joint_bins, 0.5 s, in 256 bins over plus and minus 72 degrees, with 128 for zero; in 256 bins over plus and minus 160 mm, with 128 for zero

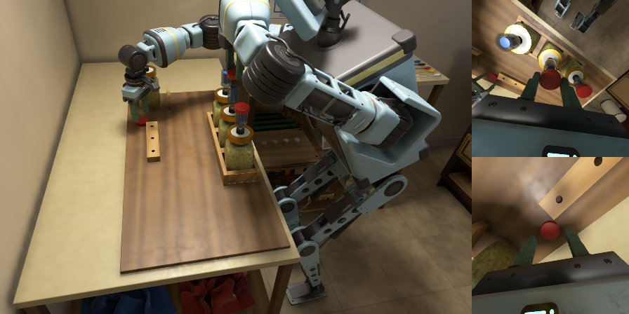R joints 122 26 -99 56 96 -83 61, 666 -244 55, 0 1 -100, 51 86 1, 57. L joints 146 5 -79 94 -63 101 -66, 377 -48 297, 0 1 -100, -34 94 1, 41. Torso joints 358. Base. Camera 595 833 735, -20 -74 -64, -97 22 5

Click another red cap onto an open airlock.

128 128 128 128 128 128 128 132 121 131 128 129 129 124 127 61 128 128 128 128
